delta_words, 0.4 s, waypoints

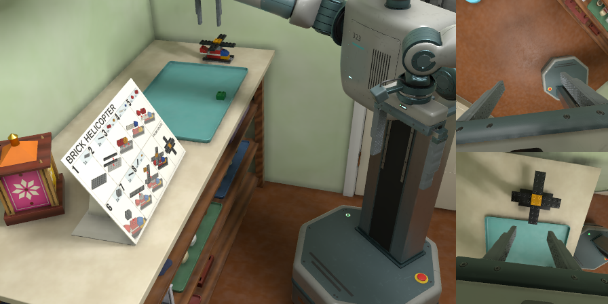R -111 756 1913, 0 100 1, 95 1 -31, 70. L 332 651 808, 0 100 0, -51 0 86, 128. Base. Camera 1757, -3 60 80, 100 5 0

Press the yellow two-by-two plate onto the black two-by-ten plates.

R left 9 up 7 near 26 tipaway 0 L right 1 tipaway 0 B500500500
